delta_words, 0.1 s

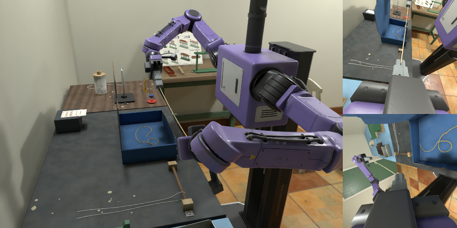R -52 358 1068, 18 58 -80, -12 82 56, 0. L 41 366 600, -19 50 84, 98 0 22, 0. Base. Camera 626, 0 42 91, 100 0 0

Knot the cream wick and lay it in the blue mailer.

R left 2 away 9 tipaway 0 close 1 L right 1 near 6 close 1 B500500500
